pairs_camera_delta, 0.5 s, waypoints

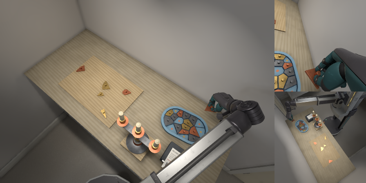R 376 77 806, -1 48 88, -13 -87 48, 5, tips 16 38 122, 23 61 123, 6 56 123, -8 30 72, -17 31 65. Base. Camera 971, 1 -49 -87

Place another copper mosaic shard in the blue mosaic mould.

position x=+10 y=+86 z=+113 rotation rx=-0.4 ry=-1.9 rz=-3.4 grip=-5 thumb thumb_x=+0 thumb_y=+4 thumb_z=-1 index index_x=+0 index_y=-1 index_z=+0 middle middle_x=+0 middle_y=-2 middle_z=-1 ring ring_x=+0 ring_y=+0 ring_z=-1 little little_x=+0 little_y=+0 little_z=+1 | base forward=+0 left=+0 turn_left=+0.0
